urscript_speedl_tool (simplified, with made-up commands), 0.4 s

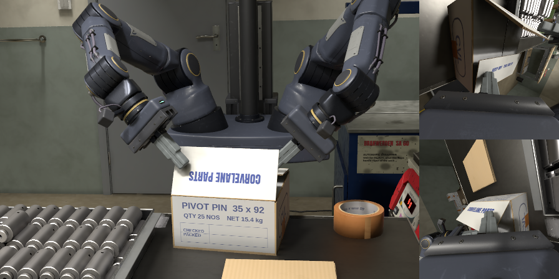R -67 333 1136, 64 71 -30, -64 71 29, 0. L 125 368 1212, -69 71 17, -68 -71 17, 0. Camera 508, -1 25 97, 100 3 0

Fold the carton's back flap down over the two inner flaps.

right: speedl(in_tool([-0.084, 0.058, 0.037, 0.00, 0.00, -0.01]), a=5)
right: rq_move(255)
left: speedl(in_tool([0.000, 0.000, 0.000, 0.00, 0.00, 0.00]), a=5)
left: rq_move(255)
